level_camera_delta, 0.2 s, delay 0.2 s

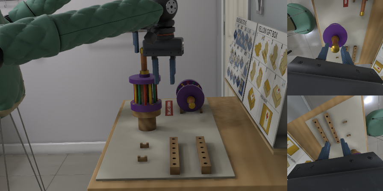R 48 249 1110, 0 100 0, -97 0 22, 35. L -11 199 1404, 0 100 0, 93 0 -36, 39. Camera 509, -1 26 97, 100 5 0

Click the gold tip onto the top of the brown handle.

R501501500500500500500 L505460516
